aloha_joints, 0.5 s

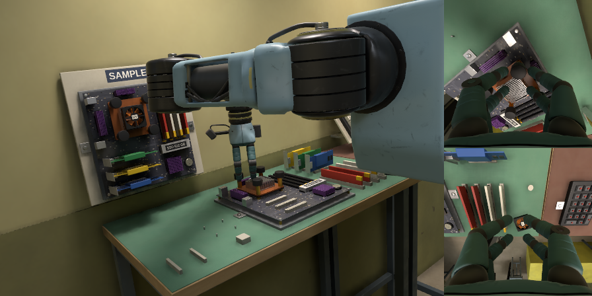R joints 99 82 -96 123 -87 92 -49, 385 -326 126, 0 0 -100, 0 -100 0, 16, tips 19 -16 131, 19 16 131, -19 16 131, -19 -17 131. L joints 91 20 -97 84 -89 84 27, 502 48 73, 0 0 -100, 81 -58 0, 29, tips 19 23 131, 19 -23 131, -19 -23 131, -19 23 131. Torso joints 688. Base. Camera -227 592 350, 82 -54 -22, -57 -82 -11
[1.585, 0.355, -1.687, 1.458, -1.550, 1.463, 0.477, 0.26, 0.019, 0.023, 0.131, 0.019, -0.023, 0.131, -0.019, -0.023, 0.131, -0.019, 0.023, 0.131, 1.736, 1.435, -1.672, 2.155, -1.520, 1.609, -0.853, 0.14, 0.019, -0.016, 0.131, 0.019, 0.016, 0.131, -0.019, 0.016, 0.131, -0.019, -0.017, 0.131, 0.688, 0.000, 0.000, 0.000]

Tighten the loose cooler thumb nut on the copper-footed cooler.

[1.585, 0.309, -1.693, 1.328, -1.534, 1.461, 1.787, 0.26, 0.019, 0.023, 0.131, 0.019, -0.022, 0.131, -0.019, -0.022, 0.131, -0.019, 0.022, 0.131, 1.736, 1.435, -1.672, 2.156, -1.520, 1.609, -0.852, 0.14, 0.018, -0.016, 0.131, 0.019, 0.017, 0.131, -0.019, 0.016, 0.131, -0.019, -0.016, 0.131, 0.688, 0.000, 0.000, 0.000]
